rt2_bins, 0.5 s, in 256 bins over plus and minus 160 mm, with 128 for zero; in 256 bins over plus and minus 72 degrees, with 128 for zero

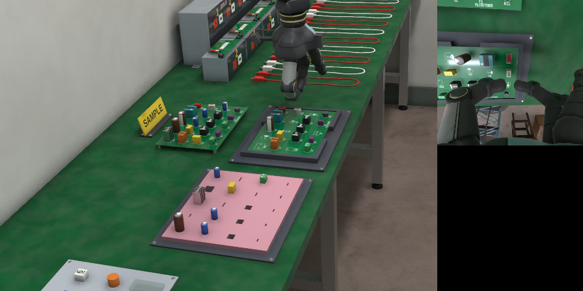R 617 -89 54, 1 -5 -100, 18 -98 5, 13, tips 0 -19 158, 30 124 157, 0 17 160, -30 120 161. Camera -110 1329 736, 50 -74 -45, -85 -52 -9

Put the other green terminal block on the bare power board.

0 129 128 146 128 128 128 233 128 128 128 128 128 128 128 128 128 128 129 128
